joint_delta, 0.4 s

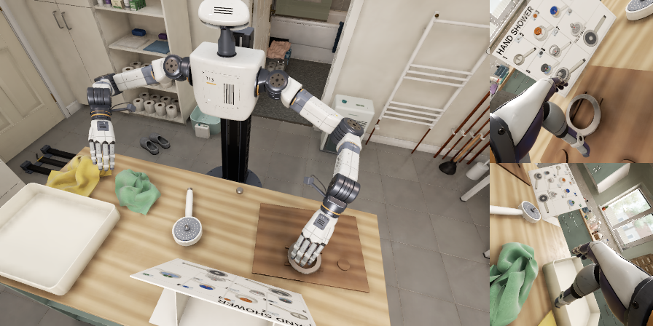R joints 35 69 -22 122 69 -58 -7, 539 -291 193, 40 -6 -91, 69 68 26, 96, tips 15 -12 123, 21 106 124, 4 106 125, -13 107 122, -28 104 102. L joints 49 66 -42 83 85 -59 -22, 609 447 92, 7 3 -100, -89 46 -5, 96, tips 15 26 115, 21 -119 116, 4 -119 117, -13 -120 114, -28 -111 97. Torso joints 630. Base. Camera 1016 312 845, -67 -15 -73, -25 97 4

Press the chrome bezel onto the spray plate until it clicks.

Rt500500500r500500500 L499450491417508494454500t500494503i500506504m500505502r500504502l499498498 B500500500
